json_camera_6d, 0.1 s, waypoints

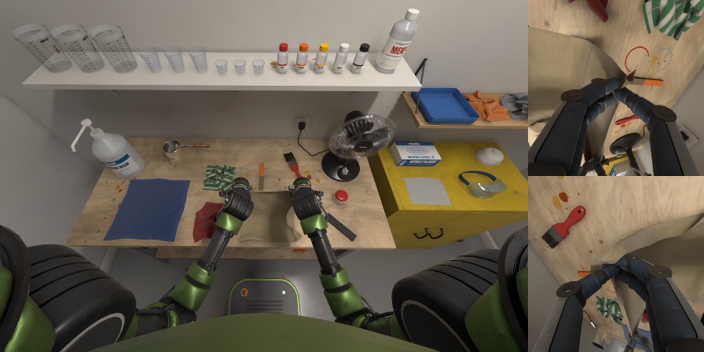R 132 72 864, -6 20 98, -14 97 -21, 0, tips 0 -5 144, 12 4 147, -12 5 147. L -78 73 865, 6 20 98, -14 -97 21, 0, tips 0 7 145, 12 -3 147, -12 -4 147. Base. Head 0 58. Camera 1836, 0 -53 -85
{"right": {"position": [0.132, 0.072, 0.864], "rotation": [0.988, 0.149, 0.027, -0.140, 0.968, -0.208], "gripper": 0.000, "thumb": [0.000, -0.005, 0.144], "index": [0.012, 0.004, 0.147], "middle": [-0.012, 0.005, 0.147]}, "left": {"position": [-0.078, 0.073, 0.865], "rotation": [-0.988, 0.152, 0.025, -0.143, -0.968, 0.207], "gripper": 0.000, "thumb": [0.000, 0.007, 0.145], "index": [0.012, -0.003, 0.147], "middle": [-0.012, -0.004, 0.147]}, "base": [0.000, 0.000, 0.000], "head": [0.001, 1.013]}

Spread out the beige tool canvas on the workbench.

{"right": {"position": [0.132, 0.063, 0.887], "rotation": [0.989, 0.143, 0.028, -0.134, 0.969, -0.206], "gripper": 0.000, "thumb": [0.000, 0.025, 0.123], "index": [0.012, -0.021, 0.132], "middle": [-0.012, -0.022, 0.131]}, "left": {"position": [-0.079, 0.064, 0.888], "rotation": [-0.988, 0.153, 0.024, -0.145, -0.967, 0.209], "gripper": 0.000, "thumb": [0.000, -0.024, 0.124], "index": [0.012, 0.022, 0.131], "middle": [-0.012, 0.024, 0.131]}, "base": [0.000, 0.000, 0.000], "head": [-0.007, 1.011]}
